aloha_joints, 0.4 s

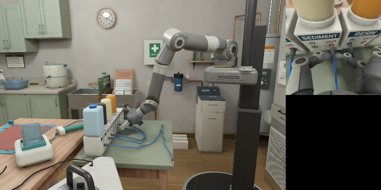R joints -54 76 -20 100 39 -40 119, 651 293 773, 76 8 -64, 12 -99 2, 7, tips 0 -18 158, 30 121 161, 0 12 160, -30 120 161. Torso joints 874. Camera -15 1428 1276, 40 -89 -21, -92 -40 -2
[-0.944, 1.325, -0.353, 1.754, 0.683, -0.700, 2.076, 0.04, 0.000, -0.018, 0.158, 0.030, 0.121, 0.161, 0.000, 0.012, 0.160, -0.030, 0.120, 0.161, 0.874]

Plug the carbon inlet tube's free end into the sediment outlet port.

[-0.986, 1.352, -0.405, 1.683, 0.777, -0.588, 2.021, 0.00, 0.000, -0.014, 0.156, 0.030, 0.119, 0.163, 0.000, 0.007, 0.157, -0.030, 0.114, 0.166, 0.872]
